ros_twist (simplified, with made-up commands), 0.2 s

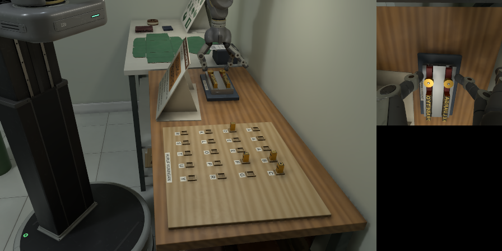R 375 571 891, 0 0 -100, 85 53 0, 74, tips 0 -50 176, 30 124 157, 0 48 178, -30 125 157. Base. Camera 842 -622 1372, -38 76 -53, 89 45 0

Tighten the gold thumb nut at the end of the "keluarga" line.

twist: {linear: {x: 0.001, y: 0.000, z: 0.033}, angular: {x: 0.00, y: 0.00, z: 0.00}}
gripper: {position: 0.051}
thumb: {thumb_x: 0.000, thumb_y: 0.040, thumb_z: 0.000}
index: {index_x: 0.000, index_y: 0.000, index_z: 0.000}
middle: {middle_x: 0.000, middle_y: -0.040, middle_z: 0.000}
ring: {ring_x: 0.000, ring_y: 0.000, ring_z: 0.000}
cmd_vel: {linear: {x: 0.000, y: 0.000}, angular: {z: 0.00}}
